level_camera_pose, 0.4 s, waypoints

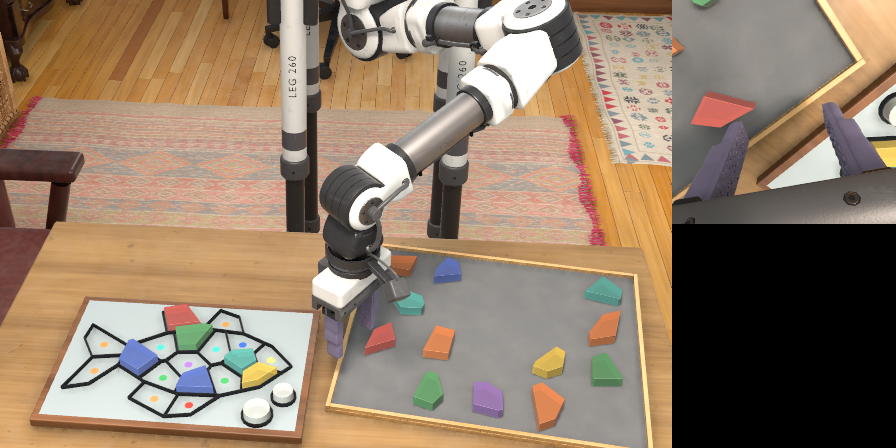R 21 876 927, 0 100 0, -61 0 -79, 61. Base. Camera 946, 0 60 80, 100 0 0
R505719482500600500439500421061 B500500500

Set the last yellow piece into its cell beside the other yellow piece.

R544720482500600500444501417061
